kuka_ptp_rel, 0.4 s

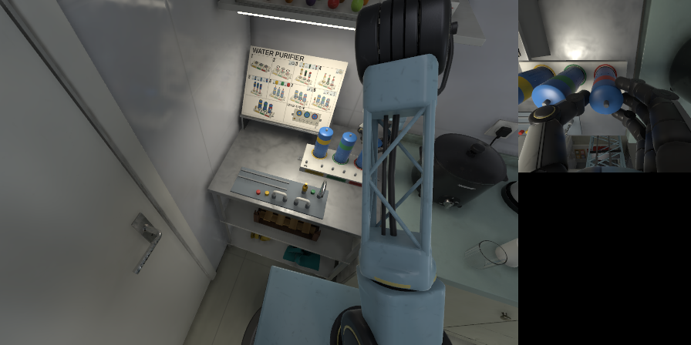R joints -21 44 -38 94 33 53 69, 767 -56 978, -1 0 -100, -13 -99 0, 51, tips 0 -35 175, 30 25 176, 0 39 179, -30 24 176. Torso joints 532. Base. Camera 10 223 1673, 57 15 -81, 25 -97 0

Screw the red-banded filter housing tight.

PTP_REL {A1 -4.78, A2 3.13, A3 -8.06, A4 0.15, A5 7.46, A6 3.17, A7 34.96}
GRIP(35.5)
SET_thumb({thumb_x 0.0, thumb_y -1.4, thumb_z 0.9})
